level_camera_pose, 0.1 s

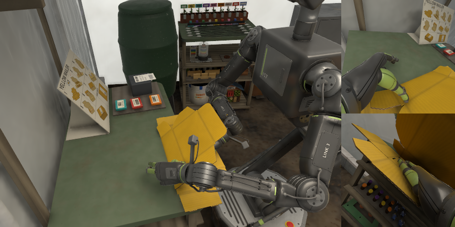R 91 778 682, -39 89 -24, -76 -45 -46, 29, tips 56 104 74, 27 143 97, 5 153 103, -17 144 98, -40 123 85. L -40 671 603, -6 64 76, 100 -1 9, 96, tips 12 16 120, 24 -104 125, 6 -106 125, -10 -40 66, -21 -39 59. Base. Camera 1504, -2 59 81, 100 3 0
R523694420461589476424455454029t500500500i500500500m500500500r500500500l500500500 L490668401494564576600499509096t500500500i500500500m500500500r500500500l500500500 B500500500

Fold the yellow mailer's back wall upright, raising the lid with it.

R523696421464591478422458454025i499499501m500493507r500497503 L488665399491551586599501510096t487497498i500498500
